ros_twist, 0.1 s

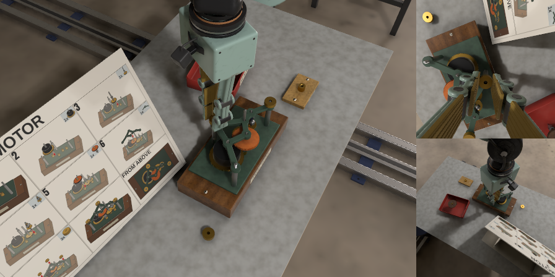R 826 305 146, 0 0 -100, -48 -88 0, 23. Camera 1309 573 834, -50 -30 -81, -51 86 0

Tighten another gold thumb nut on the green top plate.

twist: {linear: {x: 0.000, y: 0.000, z: 0.000}, angular: {x: 0.03, y: -0.08, z: -1.58}}
gripper: {position: 0.017}
